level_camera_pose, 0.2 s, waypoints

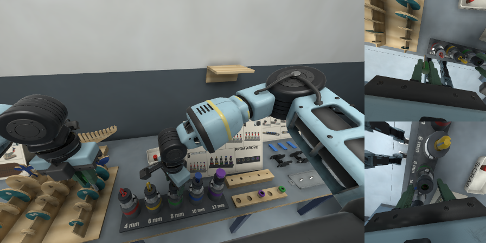R -29 446 228, -1 100 1, -64 -1 77, 58. L -264 332 184, -2 100 1, 99 1 16, 15. Base. Head -10 36. Camera 606, 0 58 81, 100 0 0
R493612307499600501436499577058 L434583296498600501599501516015 B500500500 E500500

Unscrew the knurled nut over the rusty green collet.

R493614307500600501446499584058 L434583296498600501599501516000
